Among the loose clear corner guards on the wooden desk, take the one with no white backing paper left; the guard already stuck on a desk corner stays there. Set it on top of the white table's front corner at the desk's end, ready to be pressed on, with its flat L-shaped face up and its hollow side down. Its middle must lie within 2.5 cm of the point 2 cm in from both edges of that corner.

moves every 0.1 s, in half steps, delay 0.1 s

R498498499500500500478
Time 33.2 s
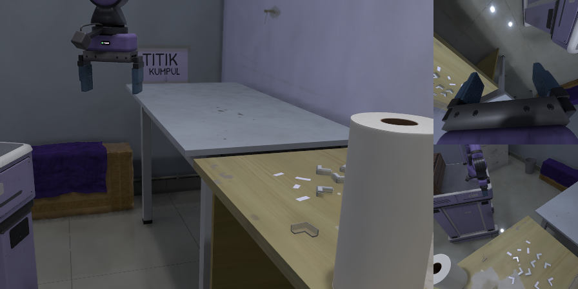C516 R448537478500600500401500510094e377411478

R512504495503504499500
R532512485507510499500
R558520476513518498500
R579526469515524497500
R592530467518528496500
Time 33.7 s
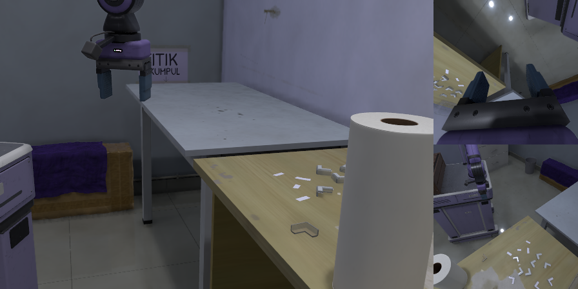C516 R458541475502600507402500520072e384414476

R595534466519530494500
R593534465518530491500
R594534463516528490500
R593532465516528490500
R595534466517530489500
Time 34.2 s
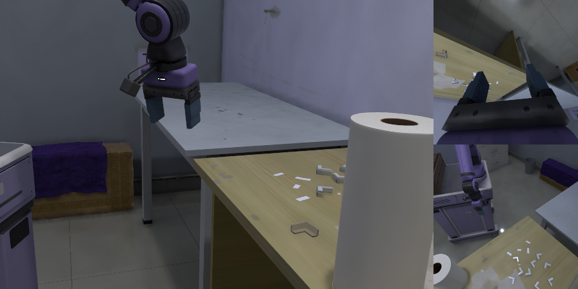C516 R484550466511597521411500546072e405426466

R594534468515530488500
R593536465515530488500
R595538466516530486500
R595540466515530485500
R593542465513530484500
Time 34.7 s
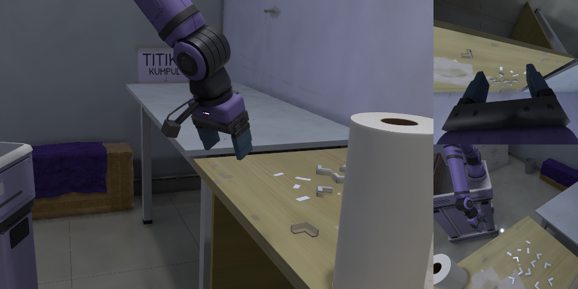C516 R511561457528591530427500569072e421441454

R591544469513530484500
R590548466512530481500
R588554469512530481500
R573554473509528482500
R555554481507524486500
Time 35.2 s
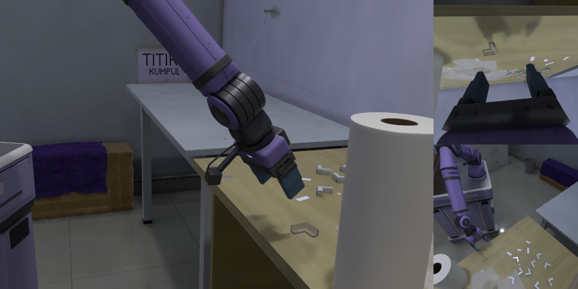C516 R535575448549582530449500586072e433462442

R536548487504518488500
R517536493503512490500
R505520498
R499506497501504498500
hold
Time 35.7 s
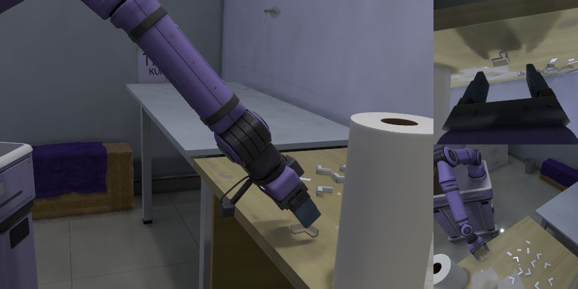C516 R543585446559577526460500592072e437476432

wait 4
R497496501
hold
hold
R498496499501498498460
R499500502504498493460
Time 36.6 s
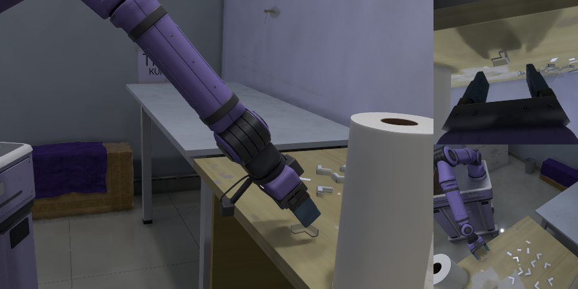C516 R542585446559577525460500592072e437475432

R500504504507500481460
R501506507511500474473
R502500505512500472500
R502498505513498471500
R503496504513498471500
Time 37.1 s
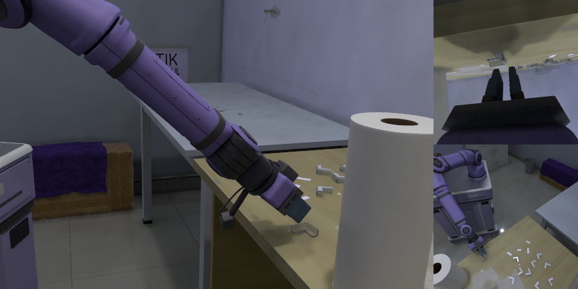C516 R543587448570565531460500592015e428492407

R504496502513500471500
R503498504514500469500
R500502500510500476500
R498506499
R499506502
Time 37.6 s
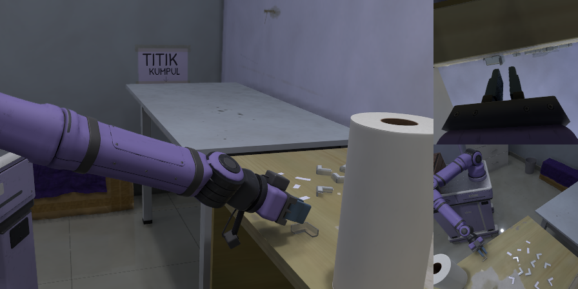C516 R544587448583542537459500591015e414529387

R499508502
R497510501
R497508501
R498506499
R498508499
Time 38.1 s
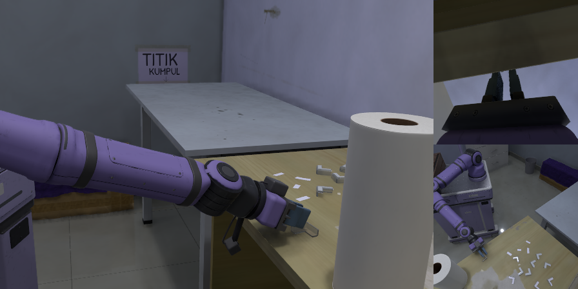C516 R544590448583541537459500591015e414533387

R498508499
R497508501
R497508501
R498498499
hold
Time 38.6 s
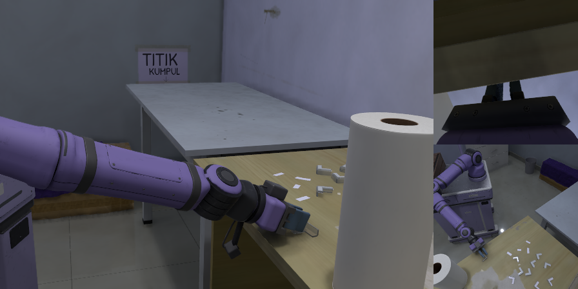C516 R544592449583540537459500591015e413535387

hold
hold
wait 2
R498496499
R498494499
hold
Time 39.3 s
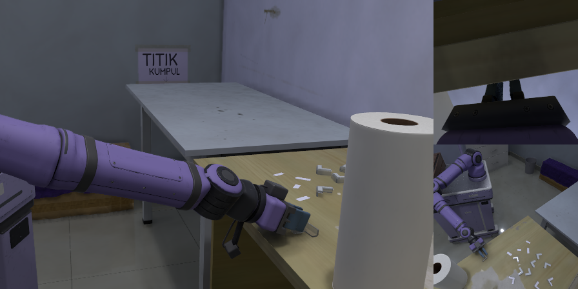C516 R544591448583541537459500591015e414534388

R497496501500500500485
hold
hold
hold
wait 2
R500492500496498507500
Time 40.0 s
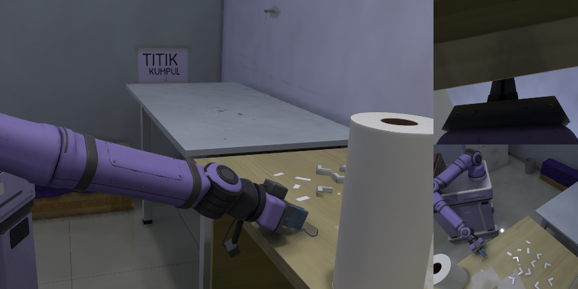C516 R544591449583541537459500591003e414534387

R501488503492494516500
R498484508491492522500
R495484509488490528500
R496484512484488530500
R495482513482488531500
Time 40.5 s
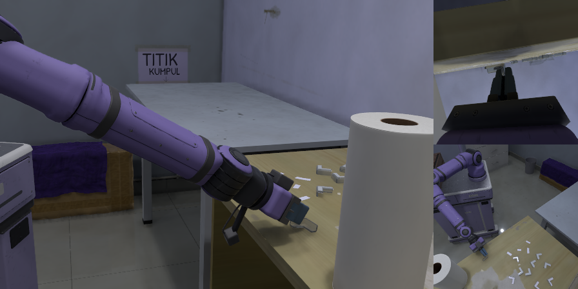C516 R544589450574555539454500589003e424507398

R494484515481488533500
R493486519481488533500
R493486521479488532500
R492492520477488531500
R490496524477488531500
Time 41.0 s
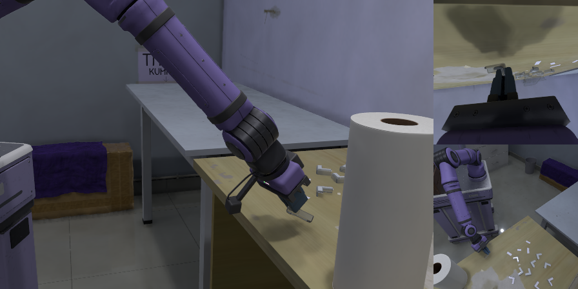C516 R543585455550580534444500583003e440476438

R490498524477488531500
R489500526475488530500
R489502526475488530500
R489504526475488530500
R490506524474488527500
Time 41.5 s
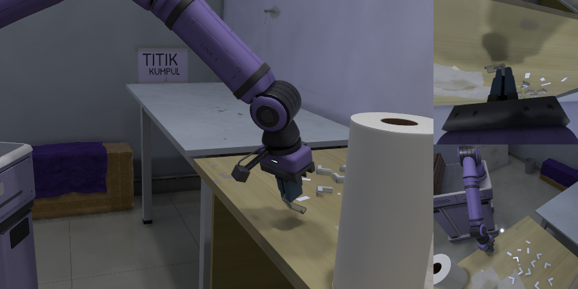C516 R541584462522596519435500576003e446475467

R490506524474488527500
R488506523474488527500
R488508523473486526500
R488508523472486524500
R489510521472488524500
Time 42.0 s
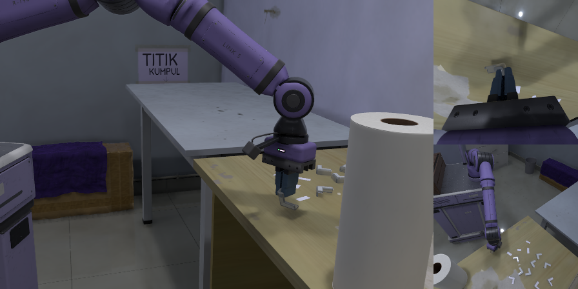C516 R538586469496600496426500568003e450485486

R490512519472488524500
R492512516475490521500
R494510511480492517500
R496506503485494510500
hold
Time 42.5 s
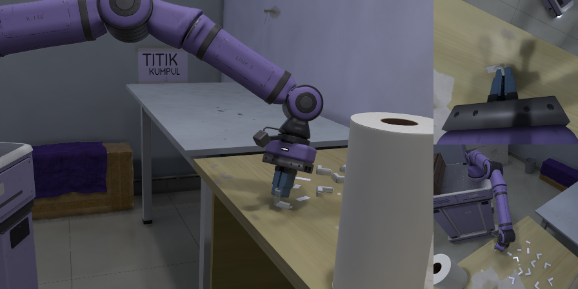C516 R536589474478593471420500560003e453499497

hold
hold
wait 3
R497498496
hold
hold
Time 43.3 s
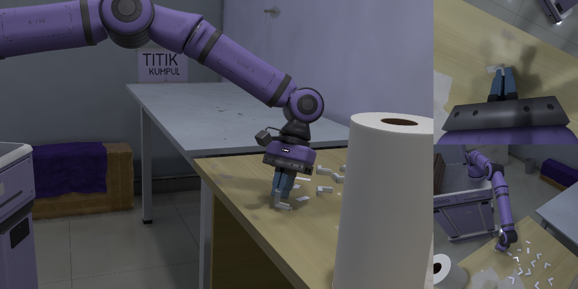C516 R536590474477592468419500559003e453501498

hold
R498498499
R498502499
R497504501
R496504498
R496504498
R498504499
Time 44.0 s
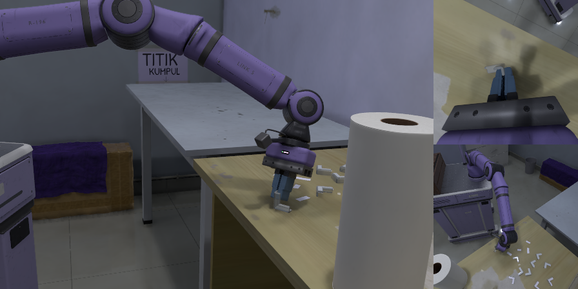C516 R536591474477592468419500559003e453502498

R498504499
R498504499
R498504499
R498498499
hold
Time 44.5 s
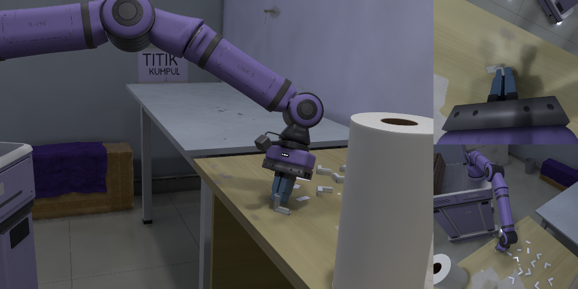C516 R536592474477592467419500559003e453503498

hold
hold
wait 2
R497498496501500498537
hold
hold
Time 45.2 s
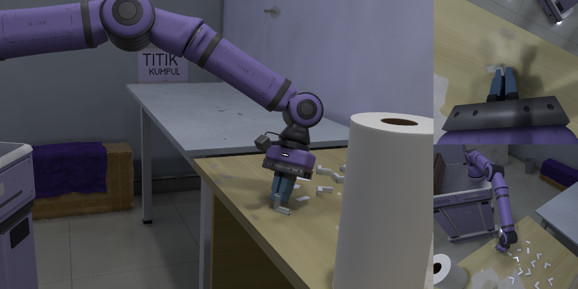C516 R536592474477592468419501559015e453502498

hold
R498494499503500499532
R498488499510500494500
R496484495517500489500
R494482490523500483500
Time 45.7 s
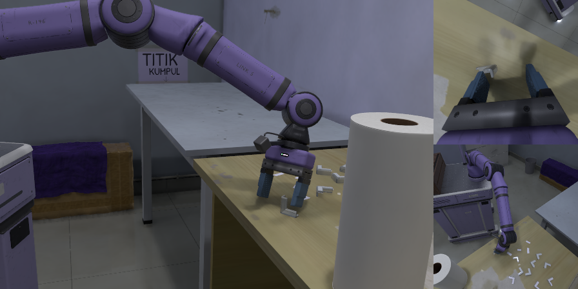C516 R536592474479593471419500559072e453500497

R491484486526500480500
R489486483529500479500
R488492480532500478500
R488496480530500477500
R488498480529500479500
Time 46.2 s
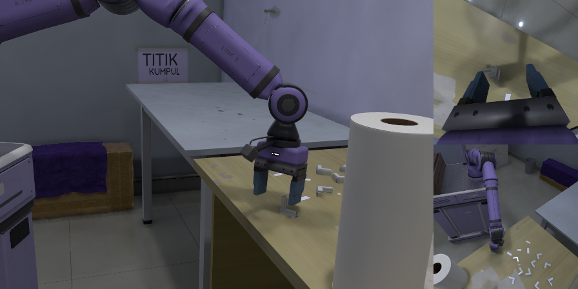C516 R534589470497600495419500559072e449482486

R490500484529500479500
R492502485526500480500
R493504492521500486500
R496500495514500491500
R498498499507500495500
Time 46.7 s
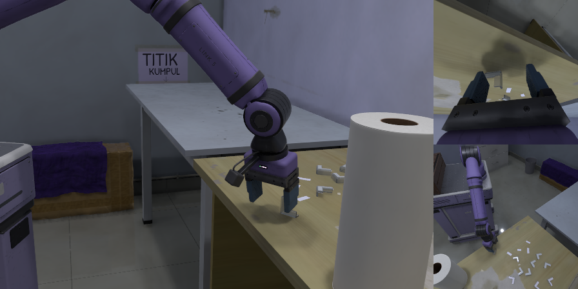C516 R532590466514597519419500559072e446474467

hold
hold
R507500495511500492500
R517502493521500486500
R519504490525500482500
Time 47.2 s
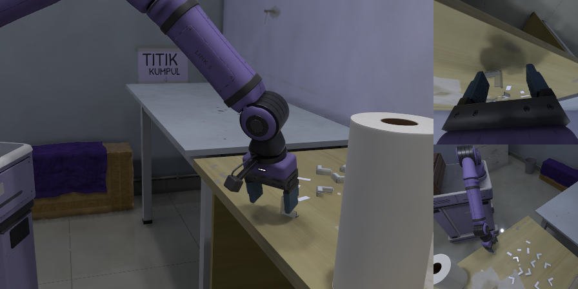C516 R533590466519595525419500559072e445475461

R515502497524500481462
R509504496522500484500
R505504498518500487500
R502500496512500490500
hold
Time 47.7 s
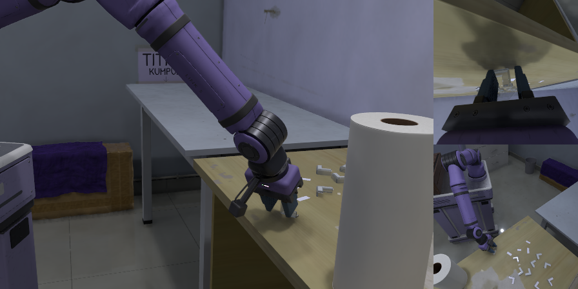C516 R537592465532584543419500559034e443481442

hold
R498498499500500500466
hold
hold
R498498499
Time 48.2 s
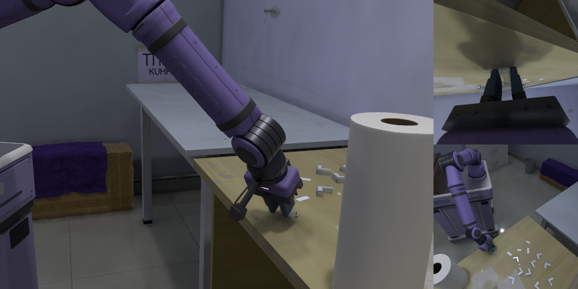C516 R537592465533583545419500559014e443481440

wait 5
R499498502
hold
hold
hold
R492480511493496505500
R485464528486490509500
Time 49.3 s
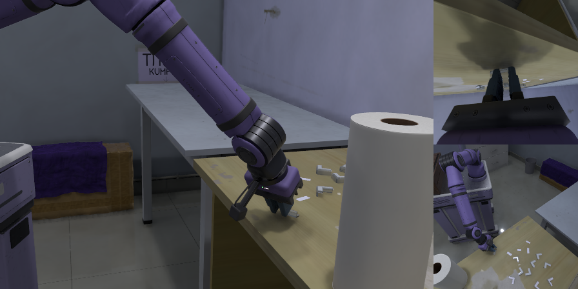C516 R537592465533583545419500559014e443481440

R476458555479484514500
R466466573474482516500
R461472588471480516500
R462478586469480516500
R460482590469480516500
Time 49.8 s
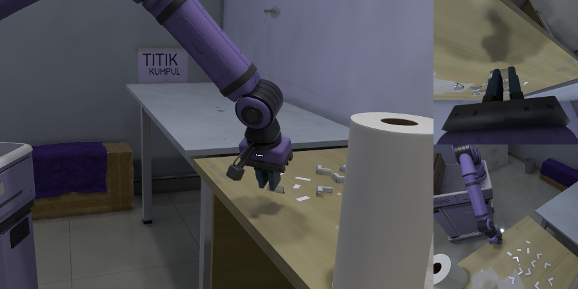C516 R530584481517593531412501547014e443469464

R460484590470480514500
R460486590468480513500
R458488589468480510500
R457492590468480510500
R458494589468480510500e472508623
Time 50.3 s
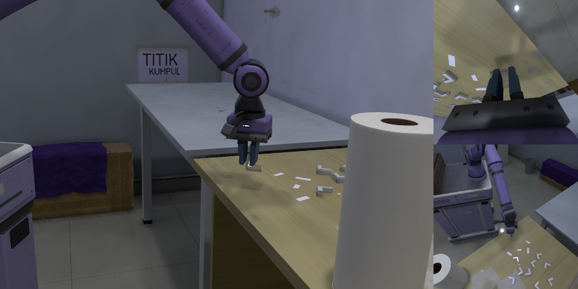C516 R520580505502600504404501529014e439464497

R460496590467480507500
R457496590468480506500
R456496592467480503500
R458498589467480503500
R457502590467480503500
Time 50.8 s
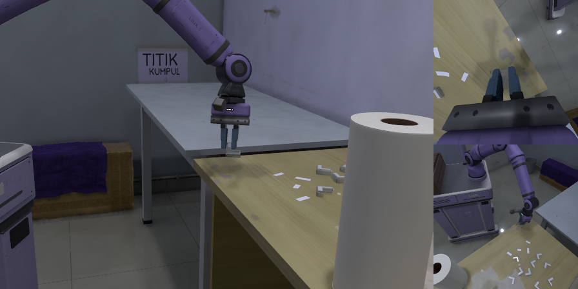C516 R508580530498596473401501510014e429467528

R455502590468480501500
R454502591467478498500
R454504589467480498500
R454508589468480497500
R455508587466480496500
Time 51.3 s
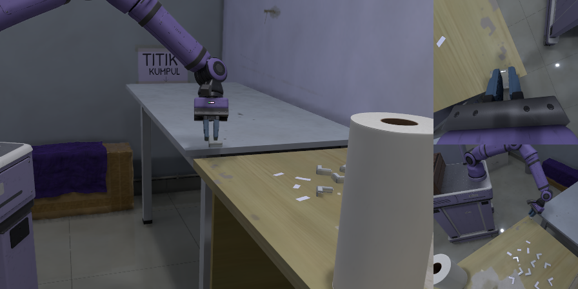C516 R496581556505583445400500491014e416477554

R454510589467480494500
R455514587468480492500
R462514573472482492500
R469514556479486493500
R479514536486490497500
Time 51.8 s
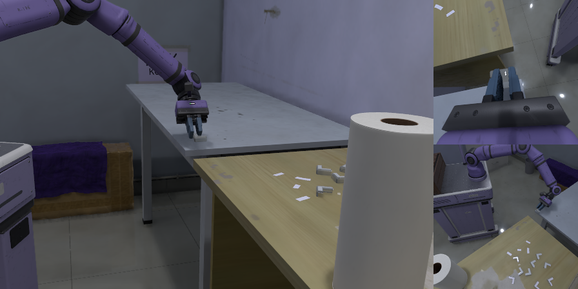C516 R485585579522563425404500472014e401493572

R486514522490494497500
R494506508
hold
hold
hold
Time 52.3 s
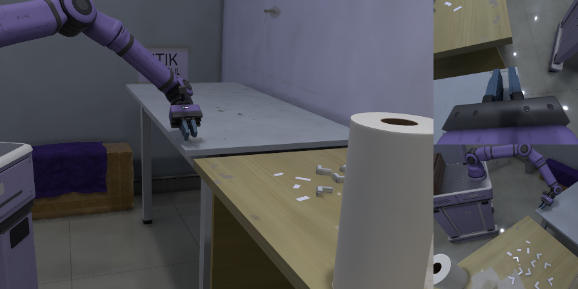C516 R481588585527556422405500468014e397499577

hold
R499498497
hold
R500498496
hold
hold
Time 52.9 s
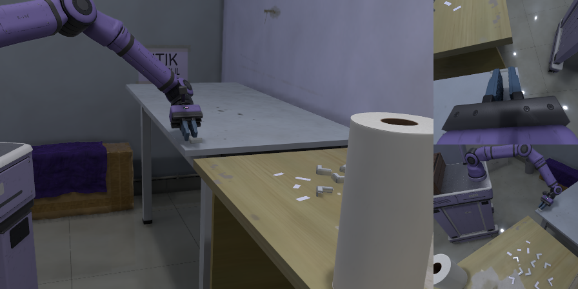C516 R482588584527556422405500468014e398500576

hold
R496498498
R493500496
R491502495
R491504495500498500500
R490504493
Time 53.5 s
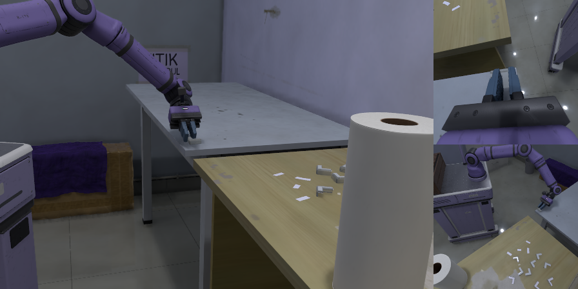C516 R481589584527556422405500468014e397499577

R490504493
R493504496
R496504498
R499504497
R499504497
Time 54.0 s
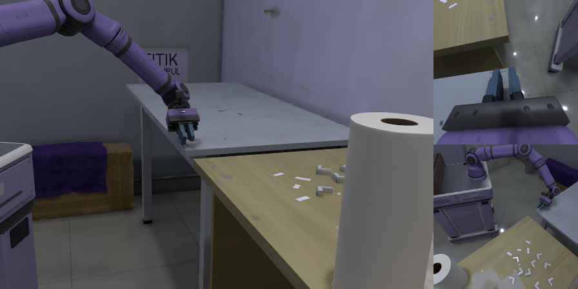C516 R479591583527556422406500467014e396499577

R498506499
R496506498
R497504496
R498496499
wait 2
R497498496
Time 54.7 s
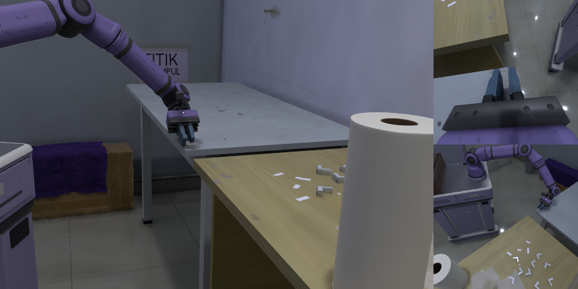C516 R480592583527556422406500467014e397500577

hold
hold
R498496499500500500516
hold
hold
hold
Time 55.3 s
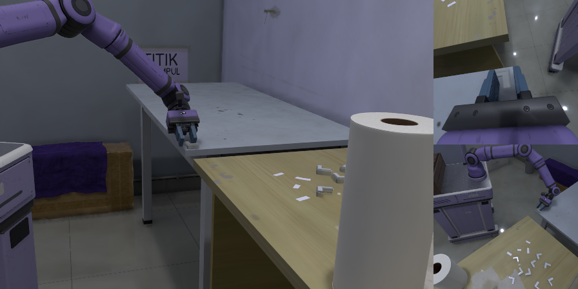C516 R479592583527556422406500467030e397500577

R499492497500500500540
R499482497500500500540
R498460499500500500521
R498426499
R498410499
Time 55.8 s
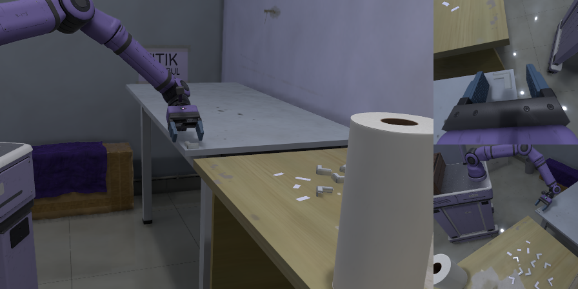C516 R479586583527556422406500467072e396497577

R498422499
R496448498
R496474498
hold
hold
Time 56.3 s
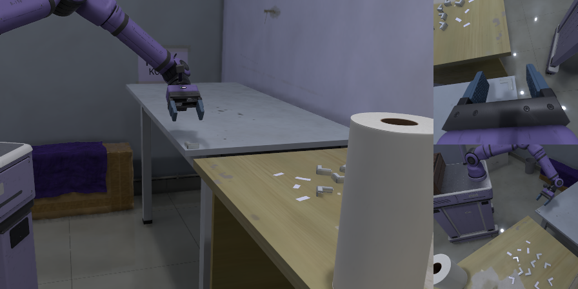C516 R479572583527556422406500467072e394486575

R498498499
hold
R497496501
hold
hold
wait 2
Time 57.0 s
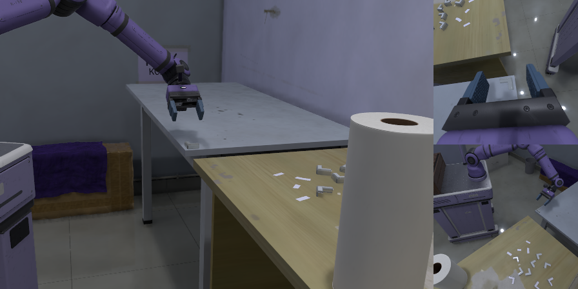C516 R479572583527556422406500467072e394486575

hold
hold
hold
hold
hold
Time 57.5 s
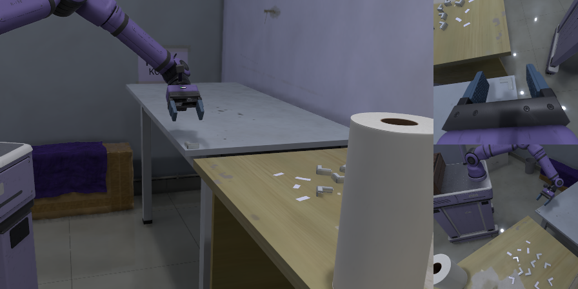C516 R479572583527556422406500467072e394486575

done
